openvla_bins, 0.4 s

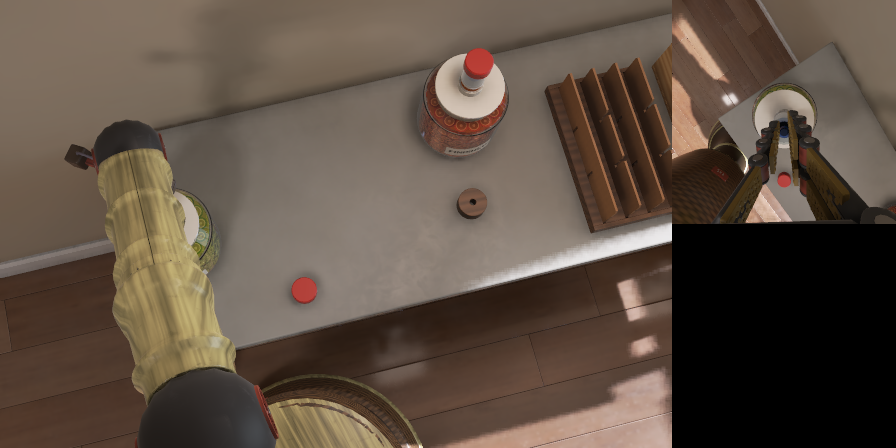R -282 -26 1249, -15 19 97, 29 -93 23, 10. Camera 1486, 0 -24 -97

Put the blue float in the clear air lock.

128 129 128 128 128 128 46
